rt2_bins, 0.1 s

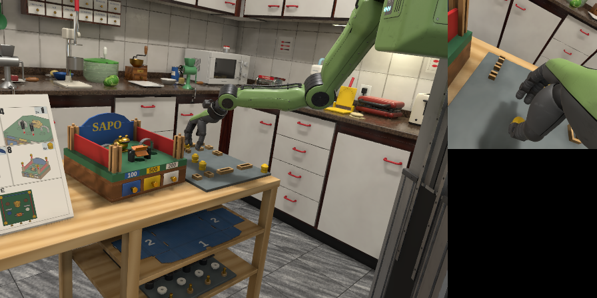R 532 -430 881, 14 8 -99, 61 -80 2, 40, tips 15 19 124, 24 74 125, 7 74 125, -10 40 66. Base. Camera 478 776 1225, -4 -96 -28, -99 1 12

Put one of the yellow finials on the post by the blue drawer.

0 124 124 120 128 128 126 150 128 128 128 128 128 128 128 128 128 128 128 128 128 128 128
